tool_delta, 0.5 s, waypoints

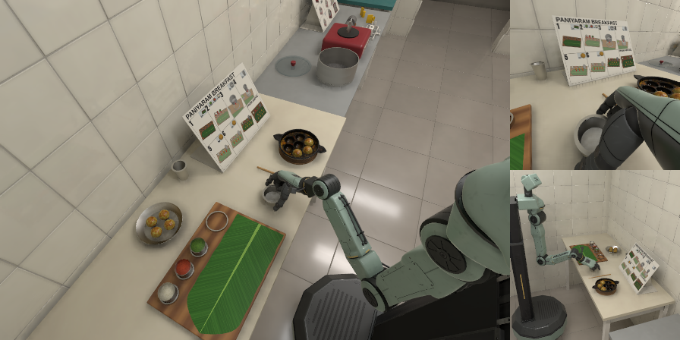R 31 915 561, -54 83 -13, -24 0 97, 67, tips 19 -3 149, 19 115 150, 8 52 89, -14 48 79. Base. Camera 950, -3 80 60, 100 4 0

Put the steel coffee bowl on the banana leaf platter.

R499500501500500500484t500513500i500489500m500500500r500500500
